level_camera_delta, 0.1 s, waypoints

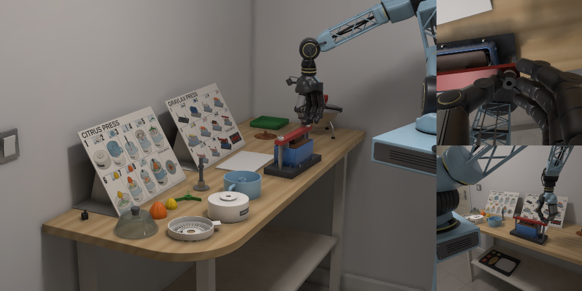R 355 637 2538, 0 100 -1, 68 1 73, 19, tips 0 -22 175, 30 18 176, 0 20 177, -30 19 176. Base. Camera 813, 0 28 96, 100 0 0

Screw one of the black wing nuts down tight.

R501500502500516500484t500510496i500497499m500495499r500497499 B500500500
